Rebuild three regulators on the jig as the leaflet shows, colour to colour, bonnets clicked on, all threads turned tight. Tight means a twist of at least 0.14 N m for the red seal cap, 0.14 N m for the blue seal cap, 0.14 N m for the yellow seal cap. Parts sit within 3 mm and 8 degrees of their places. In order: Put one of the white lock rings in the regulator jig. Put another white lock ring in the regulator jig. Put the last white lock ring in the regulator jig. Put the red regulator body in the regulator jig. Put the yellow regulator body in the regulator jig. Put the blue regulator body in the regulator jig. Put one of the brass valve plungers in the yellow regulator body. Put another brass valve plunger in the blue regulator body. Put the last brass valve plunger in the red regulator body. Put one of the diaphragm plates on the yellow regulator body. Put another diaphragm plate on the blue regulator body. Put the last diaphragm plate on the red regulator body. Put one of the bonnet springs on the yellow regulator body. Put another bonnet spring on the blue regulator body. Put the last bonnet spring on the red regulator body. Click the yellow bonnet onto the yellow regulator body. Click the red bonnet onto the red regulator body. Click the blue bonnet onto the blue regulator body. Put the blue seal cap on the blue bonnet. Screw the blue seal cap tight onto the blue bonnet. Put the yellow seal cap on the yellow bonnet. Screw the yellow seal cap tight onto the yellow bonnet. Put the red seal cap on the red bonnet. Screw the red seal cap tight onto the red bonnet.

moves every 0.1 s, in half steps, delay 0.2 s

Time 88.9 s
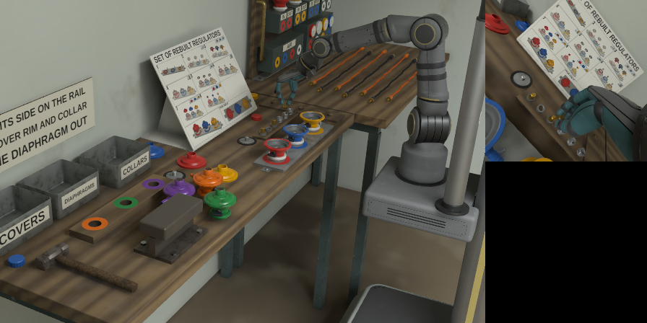C525 R546683760501600500408501539005t513530604i520547605m504548605e632614709

R585522508498488501500
R556548506498492501500
R528552505500494500500
R511540502
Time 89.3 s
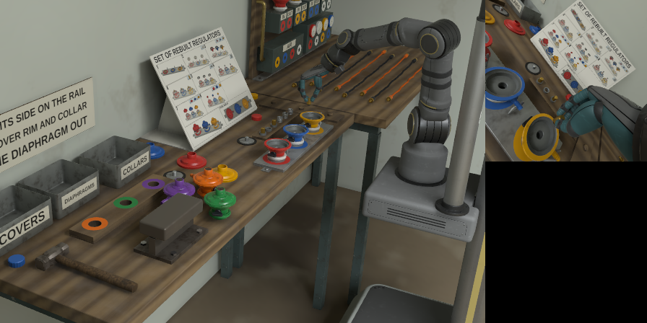C525 R562685761500600500405500532005t513530604i520547605m504548605e634615697

R504522502
hold
R500504503
hold
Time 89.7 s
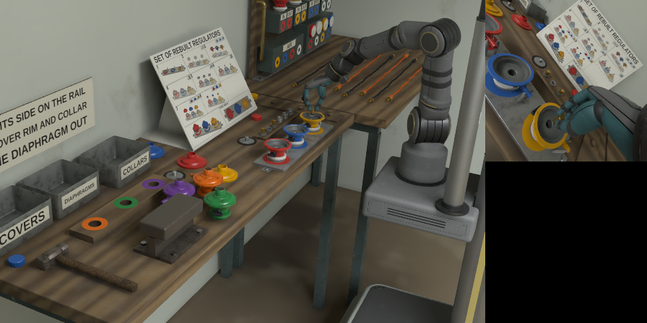C525 R563690761500600500405500530005t513530604i520547605m504548605e634614699

hold
hold
R500510500
R499520498
R499528498
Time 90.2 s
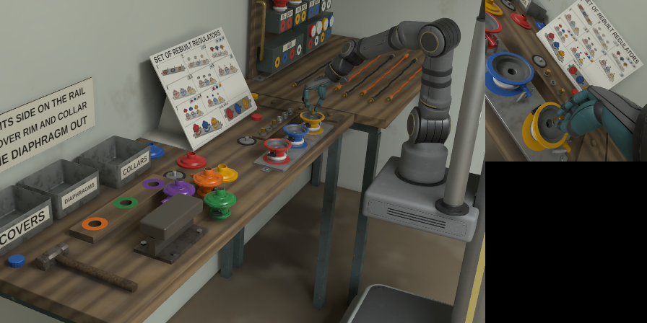C525 R563690762500600500405500530005t513530604i520547605m504548605e634614700

R498528501
R498522501
R498518501
R500512500
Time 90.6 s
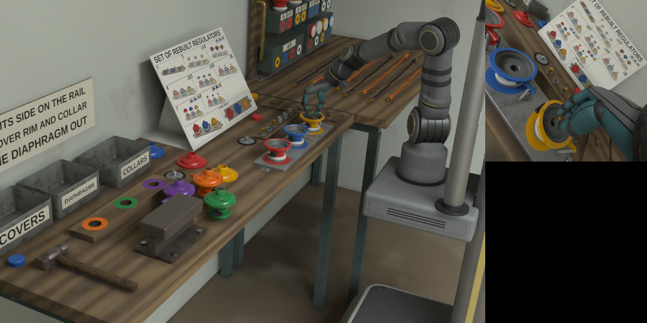C525 R563695761500600500405500530005t513530604i520547605m504548605e634614702

R500510500
hold
hold
R500500503
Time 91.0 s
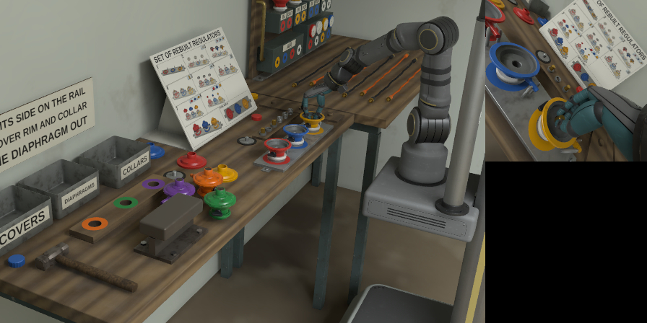C525 R563697761500600500405500530005t513530604i520547605m504548605e634614703

hold
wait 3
Rt500507498i499495499m500496499
R500498500t500501500i500499500m500499500
Rt500499500i500501500m500501500
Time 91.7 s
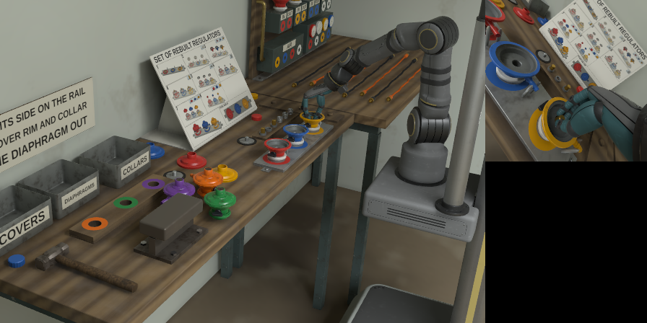C525 R563697761500600500405500530005t513530604i520547606m504548605e634614704

R498494501t500499500i500502500m500502500
R498482501t500498499i500503499m500502499
R498464501t500498500i500503500m500503500
R492442503500504500500t500492500i500511500m500509500
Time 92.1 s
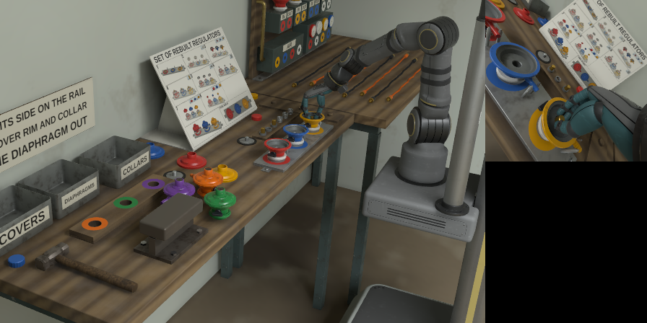C525 R563696761500600500405500530009t512527604i520549606m504550605e634614703

R479430505500506500500i500510500m500509500
R445444513499512498500m501507500
R412474522499516498500
R388502526499518498500
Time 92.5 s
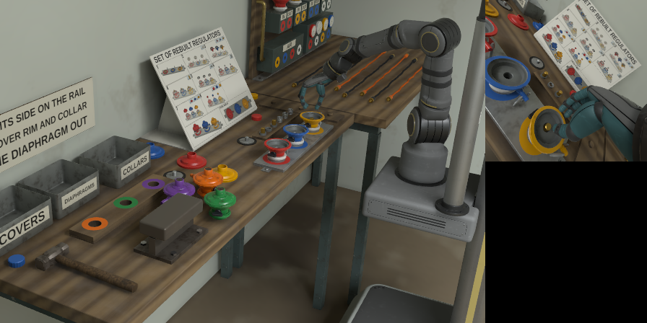C525 R560686762500600500406500534026t512520604i520559605m505558605e634614700

R383516525500518503500
R398532522501516504500
R420546516502512503500
R451548508
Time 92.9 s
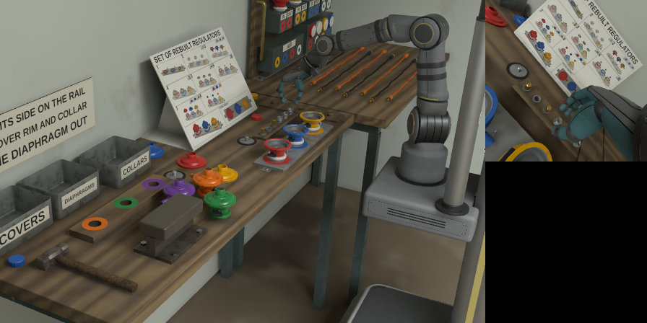C525 R539688767500600499410501545027t512520604i520560605m505559605e631616722

R477540502
R493522500
hold
hold
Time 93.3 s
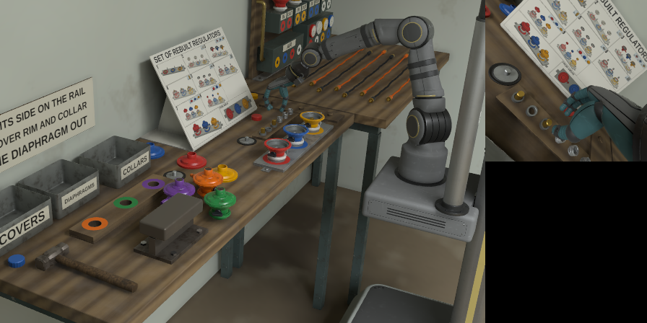C525 R534694767500600500411500546028t512519604i520560605m505559605e626619729

hold
R498522501
R497540502
R497550502
R498540504500502500500
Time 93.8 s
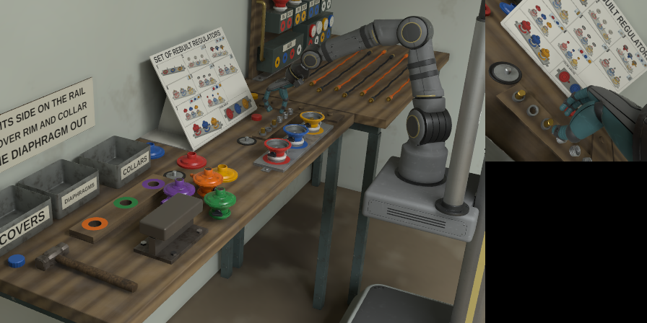C525 R534696767500600500411500546028t512519604i520560605m505559605e625619730

R500526503
R500514500
hold
hold
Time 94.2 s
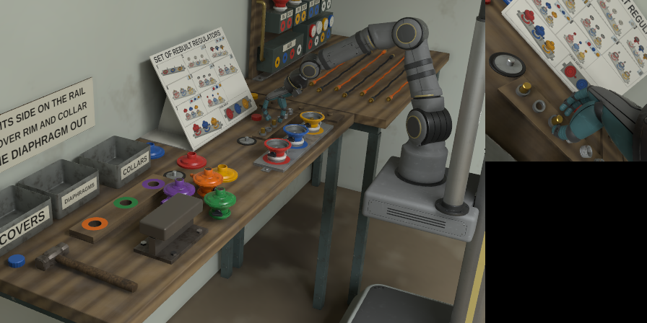C525 R534703768500600500412500547028t512519604i520560605m505559605e623621731

hold
Rt500503500i500497500m500497500
Rt500505500i500495500m500495500
Ri500495500
Rt500504500i500495500m500495500
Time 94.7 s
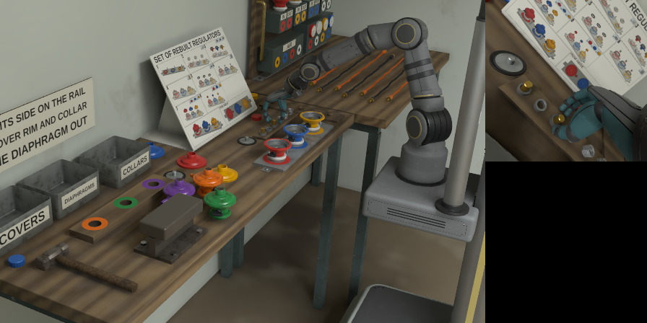C525 R534704767500600500412500547023t512522604i520558605m505557605e623621731

Rt500503500i500495500m500495500
Rt500503500i500495500m500495500
Rt500503500i500495500m500495500
Rt500504500i500495500m500495500
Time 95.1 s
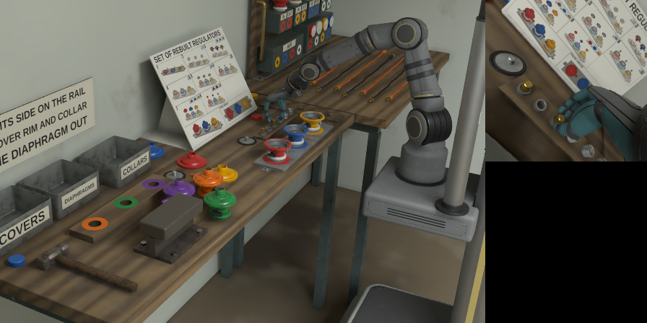C525 R534704767500600500412500547013t513526604i520551605m505551605e623621731

Rt500504500i500494500m500495500
Rt500499500i500499500m500495500
Rt501504499i499497499m500498499
Rt501511496i499495497m500497497
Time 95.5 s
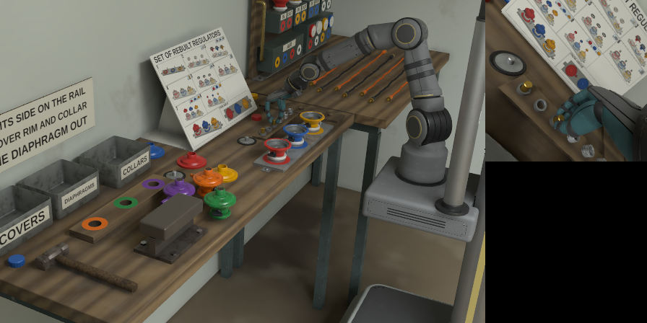C525 R534703768500600500412500547008t512527605i520548606m505547606e623621731

R500498500t501513496m499497497
R500486500i499495498
R502468499i498494498m499495498
R505444489t501511497i498493498m500495498
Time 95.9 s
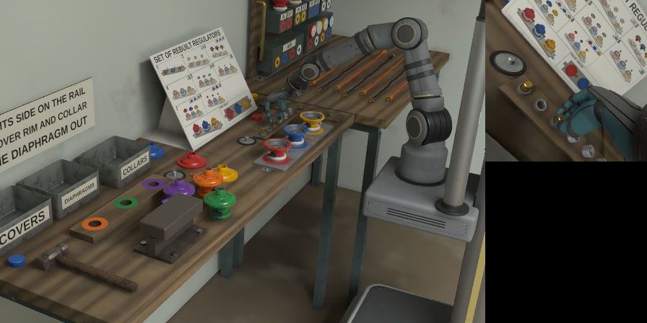C525 R534702767500600500412500547005t513529604i521548605m505547605e623620731

R511428477
R519422452
R531426426t501512496i498492497
R540436405
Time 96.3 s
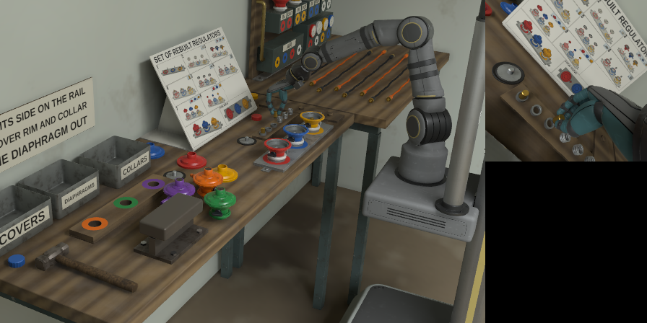C525 R536692764500600500412500547005t513529604i520548606m505546605e627617724

R543448395t502513495i498491497m500494497
R544468390t502515495m500493497
R543488392
R537518414497500500500i498490496
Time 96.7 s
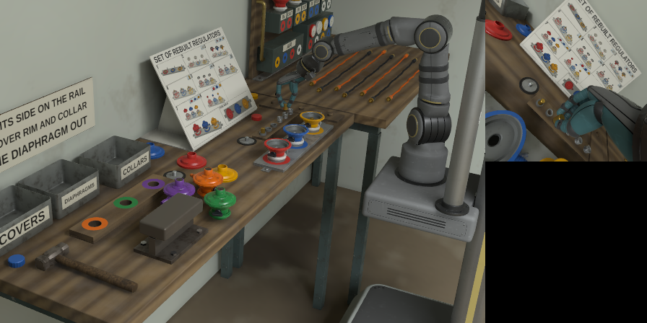C525 R543682746500600501412499547005t513530604i520548606m505546605e634614701

R527542441
R513550471
R505540486
R500522497
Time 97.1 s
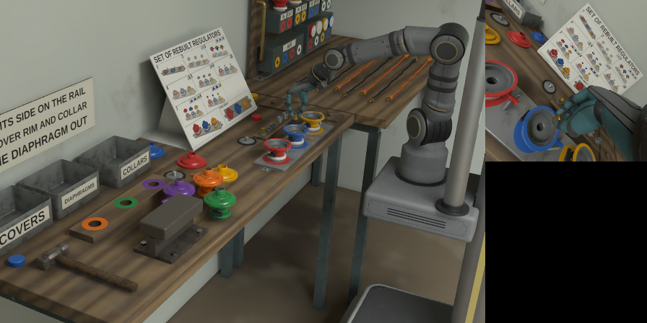C525 R548688733500600500412500547005t513530604i521547606m506546605e639616690

hold
R500502503
hold
hold
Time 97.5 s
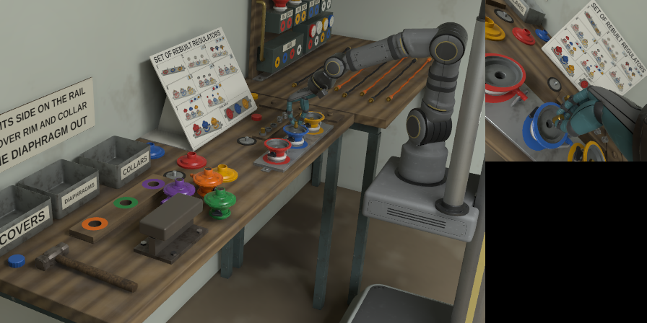C525 R548690733500600500412500547005t513529604i521547606m506546605e639616691

hold
R500512500
R501522502
R500528503
R500526503
R498522501
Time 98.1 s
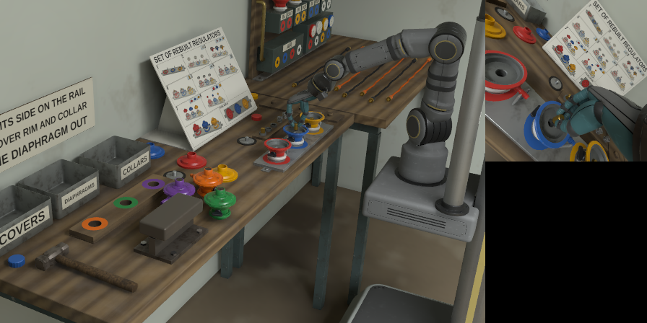C525 R548693733500600500412500547005t513529604i521547606m506546605e638615692

R501518502
R500512503
R500508503
R498504501
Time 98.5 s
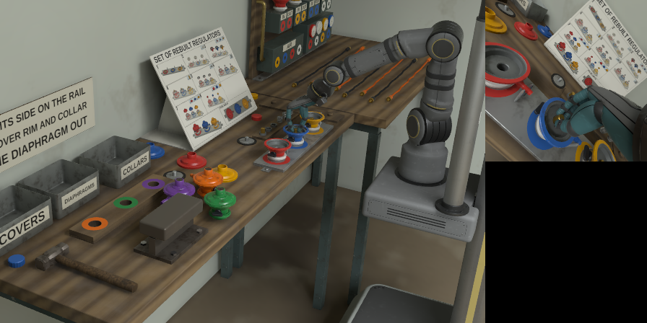C525 R548697733500600500412500547005t513529604i521547606m506546605e636615694

hold
hold
Rt501511496i498493498m499495498
R501500502t500504499i499498499m500498499
R501498502t500499500i500501500m500501500
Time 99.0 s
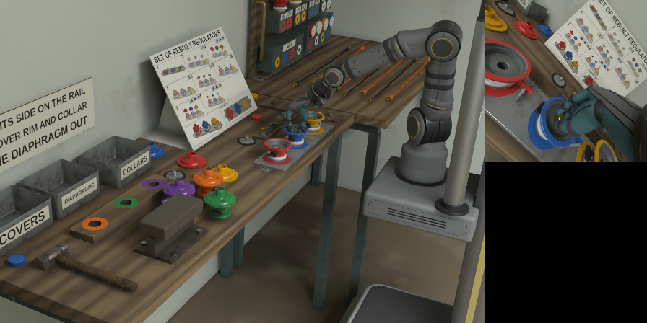C525 R548697733500600500412500547005t513529604i520547606m505546605e636615694

R500496503t500499500i500501500m500502500
R498482501t500499500i500502500m500502500
R497466502t500498500i500502500m500503500
R489446508t500495500i500507500m500508500
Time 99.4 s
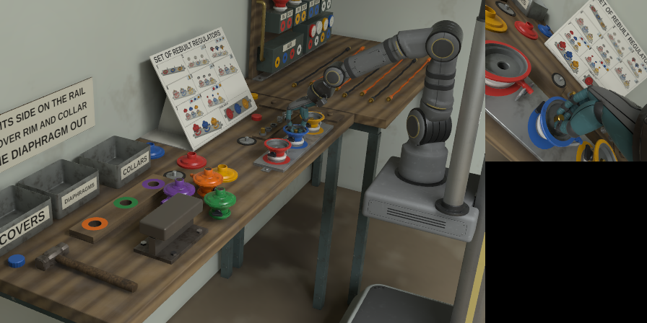C525 R548696733500600500412500547009t513527605i521549606m505548605e637615694

R474434519t500490500i500510500m500511500e494502499
R448448537t500493500
R426472551500500497500t500496500
R418494557500500500500
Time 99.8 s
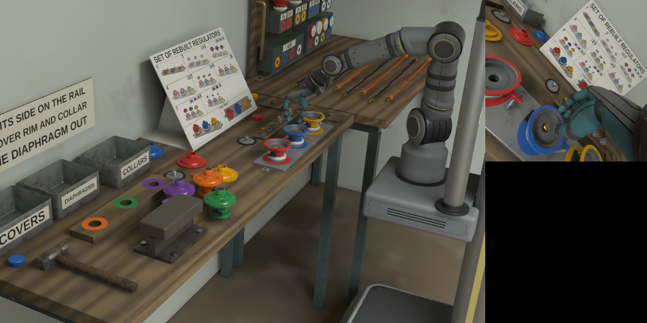C525 R544686736500600500412500547026t512520605i521558606m505558605e636615694

R421502555e467510669
R431512547e463524640
R439532539e451530597
R450546533
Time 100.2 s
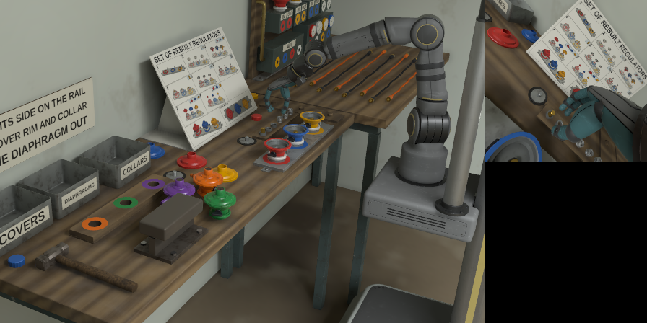C525 R531686745500600499412500547028t512519605i521560606m505560605e629616721

R466546522
R483538510
R495522504
hold
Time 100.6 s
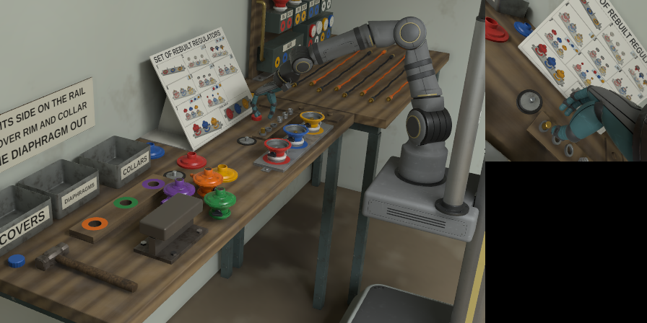C525 R524694749500600500412500547028t512519605i521560606m505560605e622621731

hold
hold
R503518500
R506536501
R506546501
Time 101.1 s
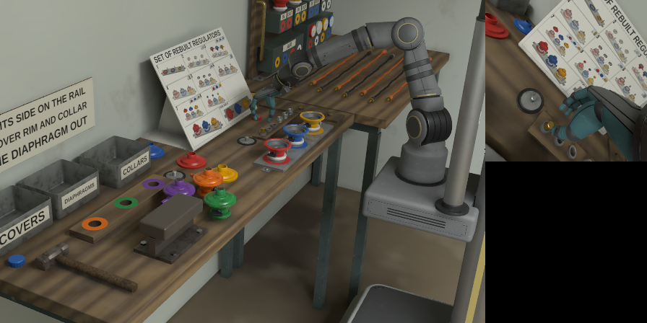C525 R524695750500600500412500547028t512519605i521560606m505560605e621621731

R506540501
R503526500
R501514502
hold
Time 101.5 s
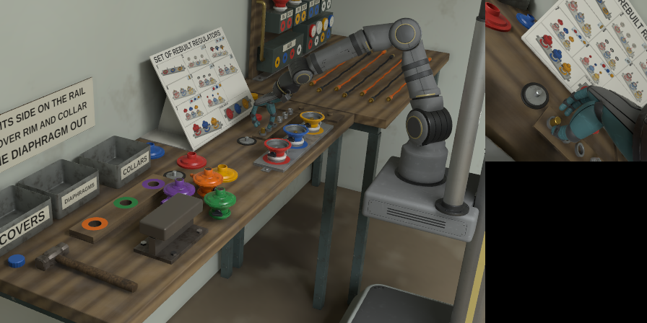C525 R525703750500600500412500547028t512519605i521560606m505560605e619622731

hold
hold
R500500503t500504500i499495500m500497500
R498500504t500506500i499493500m500495500
Rt500506500i500493500m500495500
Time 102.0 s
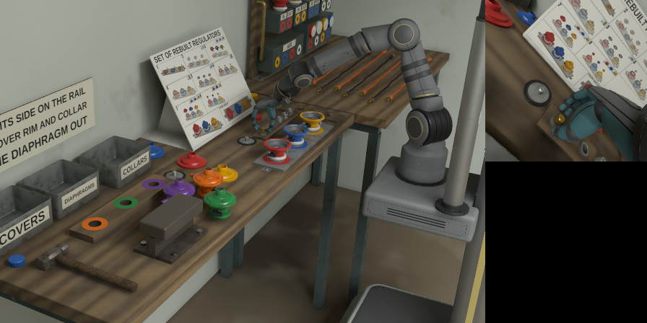C525 R525703750500600500412500547027t512519605i520559606m505559605e619622731

Rt500505500i500493500m500495500
Rt500505500i500493500m500495500
Rt500505500i500493500m500495500
Rt500505500i500493499m500495500
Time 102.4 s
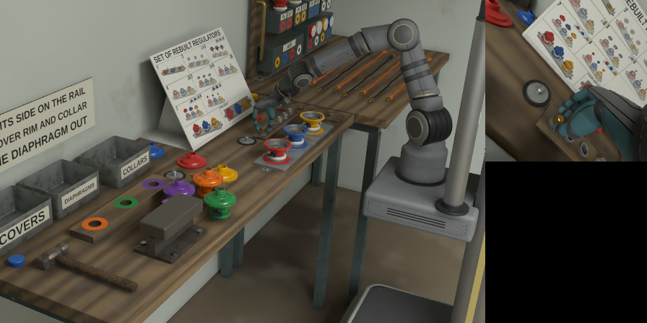C525 R524703750500600500412500547014t513525605i520551606m505554605e619622732

Rt500501500i500497499m500495500
Rm500495500
Rt501500499
Rt501510497i499495498m500498498
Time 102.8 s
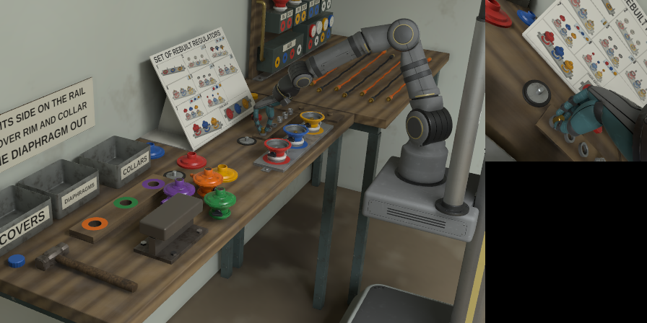C525 R524703750500600500412500547008t512527605i521547606m505548606e619622732

R501498502t502515496i498493498m500497498
R501486502t501516496i498492498m500497498
R500470500t501513496m500495497
R500448497i498491497
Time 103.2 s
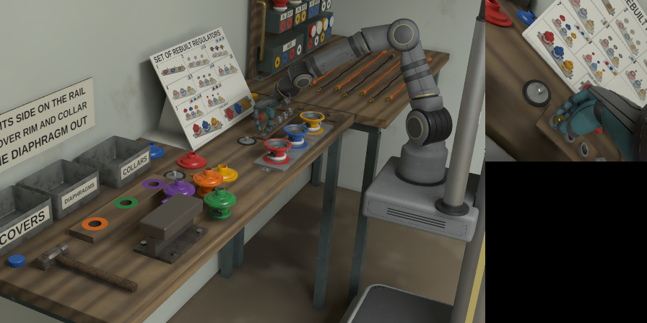C525 R525703750500600500412500547005t512529605i521547606m505547605e619622732

R502434486500496500500t502512496m499494497
R510432459500494500500
R513440426500490500500
R519454400500490500500e532476442
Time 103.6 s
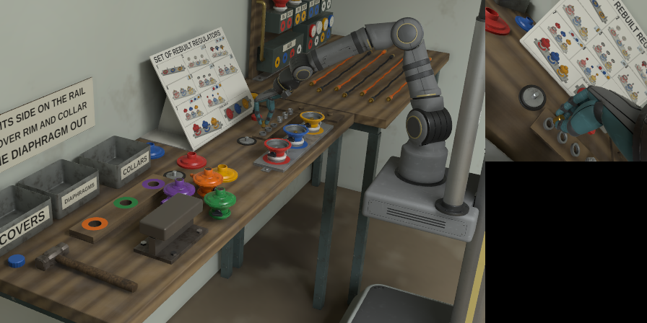C525 R525694749500600500411500546005t512529605i521546606m505547605e623620728

R521464389499488498500e531478433
R523470388500488500500t503514495i497491496e530482422
R521474386500486500500t503516495i497490496m500494497
R521486386500488500500t502512496i498492497m500495498
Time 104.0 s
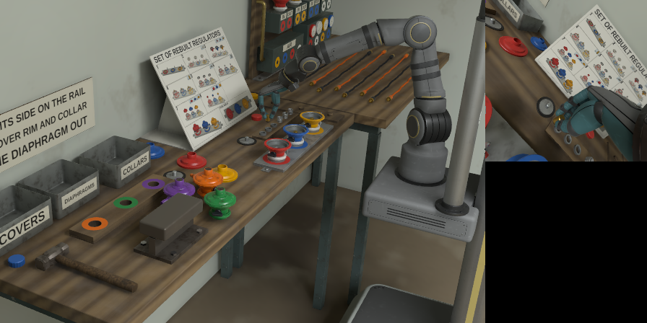C525 R528686732500600500408500540005t512529605i521546606m505547605e629615716

R519498390499488498500t503514495i498491496m500494497
R518516408497492500500t502512496i498492497m500495498
R513530432497494500500i497492497
R508534463t502513496
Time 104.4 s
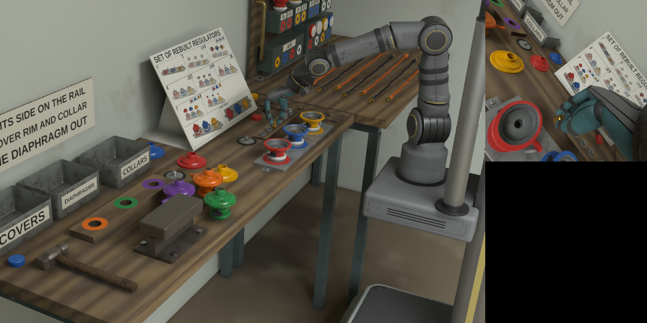C525 R532684711500600501406500533004t512529605i521546606m505547605e633615699

R503528483500498500500t502512496
R500518497
R500508500
hold
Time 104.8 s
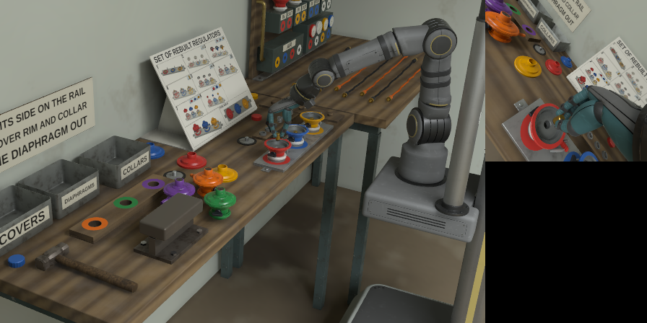C525 R533690704500600500405500531005t512529605i521546606m505547605e632615698

hold
hold
R500512503
R500522503
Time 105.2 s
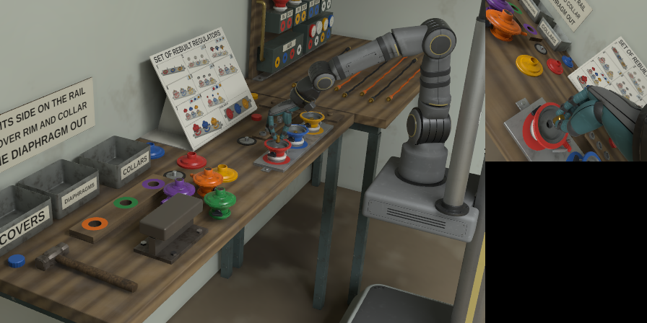C525 R533690704500600500405500531005t512529605i521546606m505547605e632615699

R500528503
R498526501
R498522501
R498518501499500498500
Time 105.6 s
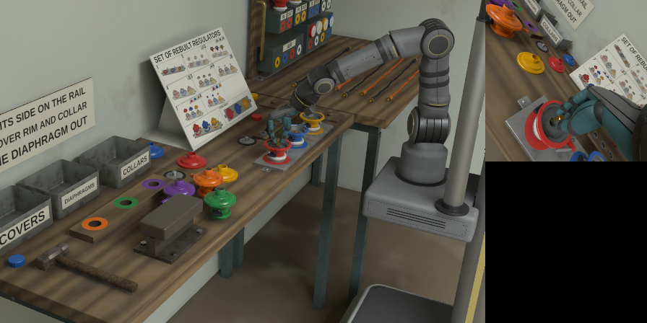C525 R533694704500600500405500531005t512529605i521546606m505547605e630615698

R500512503
R500508503
hold
R500502500
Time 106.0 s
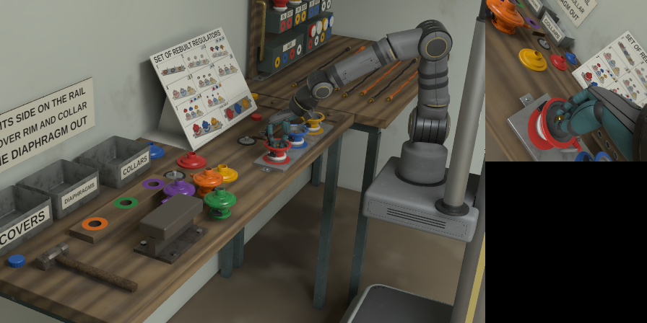C525 R533697704500600500405500531005t512529605i521546606m505547605e629616696

Rt503514496i498491497m499494497
Rt503515495i497490496
R501502502t504517494i497489496m499493496
hold
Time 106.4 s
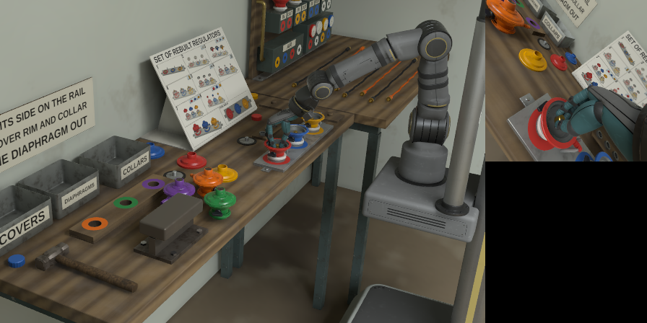C525 R533697704500600500405500531004t512529605i521546606m505547605e629616696

hold
Rt502513496i498492497m500495498
R501500502t501504499i499497499m500498499
R501498502t500499500i500501500m500501500
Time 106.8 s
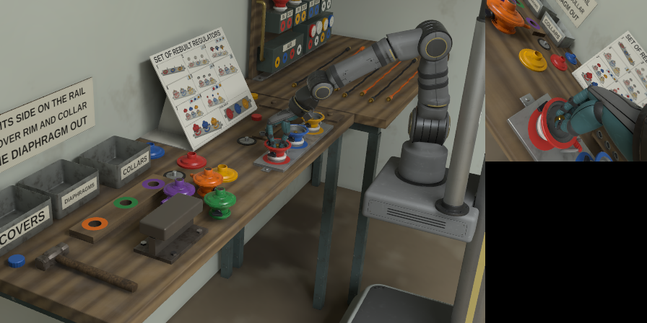C525 R533697704500600500405500531004t512529605i520546606m504546605e629616696

R501494502t500499500i500502500m500502500
R500482503t500499500i500502500m500502500
R498466504t500498500i499502500m500503500
R492446513t500495499i500507499m500506500
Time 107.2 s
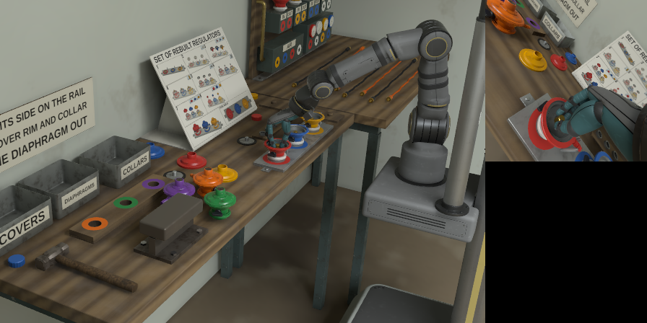C525 R533695704500600500405500531009t512527605i520548606m504549605e629615697

R488434524498504501500t501491499i499512499m500510500e510494545
R478450541498506501500t501494499i500510499m501508500e494498583
R468476555500508500500t501497500i500505500e473506603
R460502568502510499500e459514604
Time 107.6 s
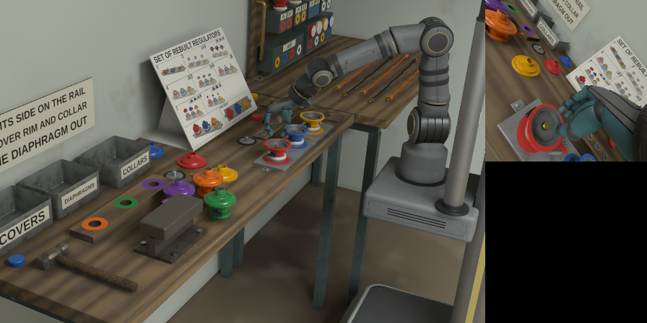C525 R531686707500600499405500533024t512520604i520558605m504557605e631614705

R451514579502512499500
R447524590500514500500
R443532598500514500500
R444538597501514502500
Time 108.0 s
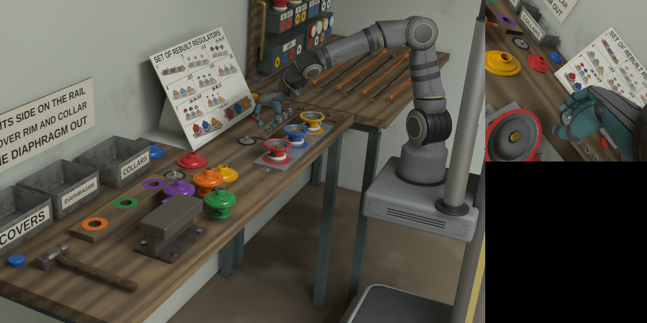C525 R523688720501600499408501539026t513520604i520559606m505559605e623618722

R450540585501510502500
R459538569501508502500
R472532547
R484526526
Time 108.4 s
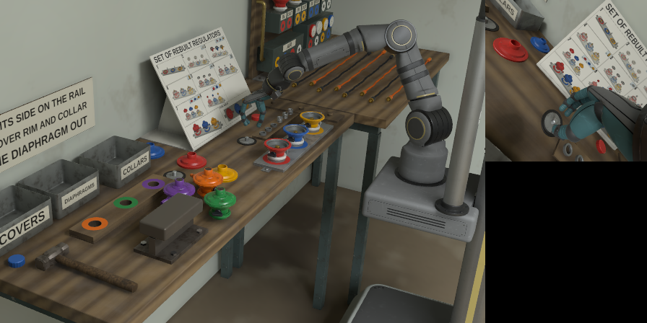C525 R514695736501600499411501545026t513520604i520559606m505559605e613625732

R494516512
hold
hold
hold
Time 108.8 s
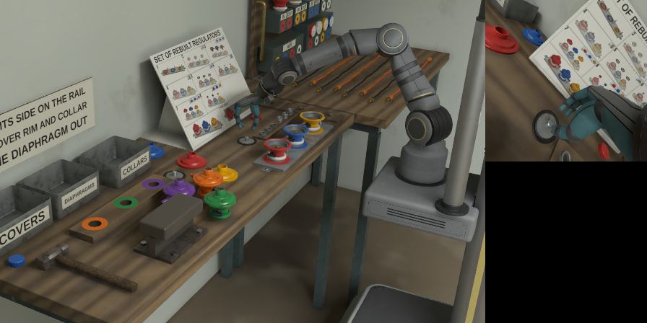C525 R512698739500600500411500546026t513520604i520559606m505559605e611627734

R503518500
R503538500
R503548500
R500540500e489510508
R502524499
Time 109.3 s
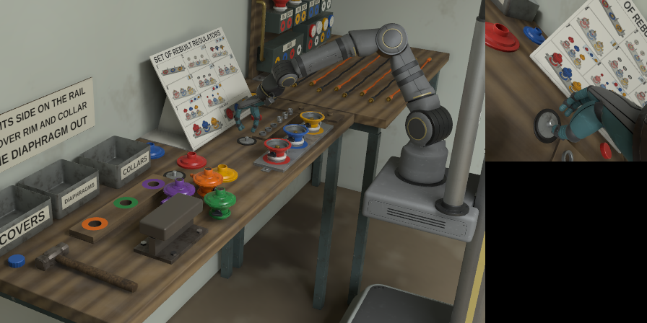C525 R512702739500600500411500546026t513520604i520559606m505559605e610628734

R501512502
R501504502500502500500
hold
hold
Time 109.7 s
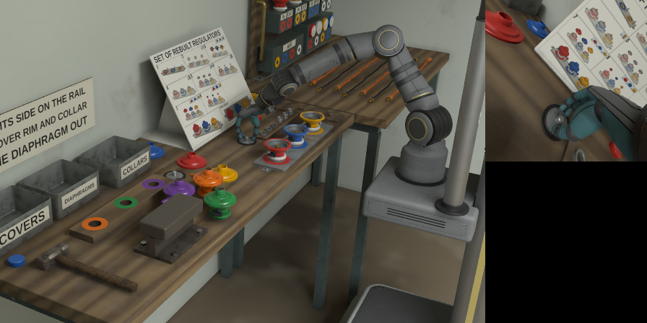C525 R512707739500600500411500546026t513520604i520559606m505559605e609628735

hold
Rt500505500i500494500m500496500
hold
Ri500494500m500496500
Rt500504500i500494499m500495500
